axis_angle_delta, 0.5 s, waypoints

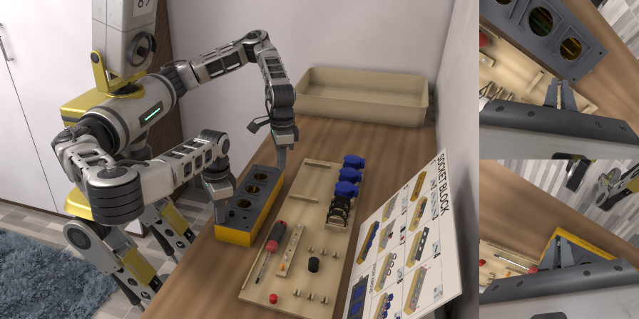R 340 -119 71, 0 0 -100, -65 76 0, 8. L 437 126 99, 1 -1 -100, -41 91 -1, 8. Base. Camera 675 -836 707, -31 80 -51, 94 34 -4

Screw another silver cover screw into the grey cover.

right position: 0.0 0.0 -0.3; rotation: -0.26 0.93 -0.25 0.2; gripper: 0.0
left position: -1.4 3.3 -0.8; rotation: 0.13 0.19 0.97 4.3; gripper: 0.0
base: 0.0 0.0 0.0
